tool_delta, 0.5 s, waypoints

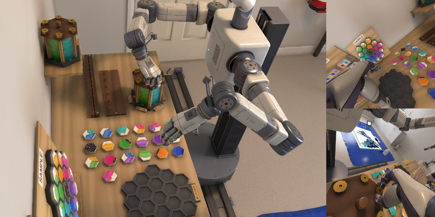R 60 1035 1078, 0 100 0, 74 0 -68, 17, tips 14 31 124, 23 63 125, 6 63 124, -10 40 64, -21 39 57. L 154 889 688, 0 100 0, 98 0 21, 96, tips 15 12 123, 21 -106 124, 4 -106 125, -13 -107 122, -28 -104 102. Base. Camera 1197, 8 74 67, 99 -11 0

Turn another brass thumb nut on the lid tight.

R500502499501500571484t504528489i498486495m499488495r500500495l500501497 L499501500 B500500500
